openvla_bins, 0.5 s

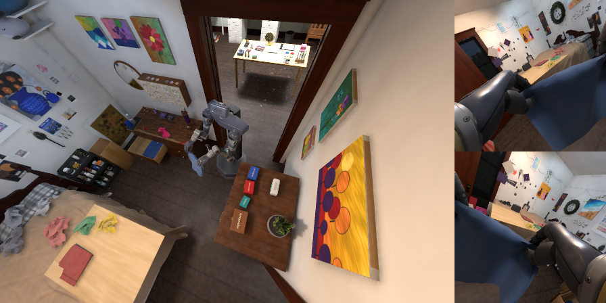R -423 7 1680, -17 85 51, -66 28 -70, 1, tips 20 43 123, 17 61 126, 4 58 124, -12 53 121, -28 54 109. L -295 124 1605, -45 59 67, 66 -28 70, 2, tips 19 -43 122, 24 -61 126, 5 -59 126, -13 -53 122, -27 -54 109. Base. Camera 1782, -8 -47 -88

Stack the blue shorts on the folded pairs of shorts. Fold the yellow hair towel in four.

128 128 128 128 128 128 0 128 128 128 128 128 128 128 128 128 128 128 128 128 128 128 128 128 128 128 128 128 0 128 128 128 128 128 128 128 128 128 128 128 128 128 128 128 183 120 121
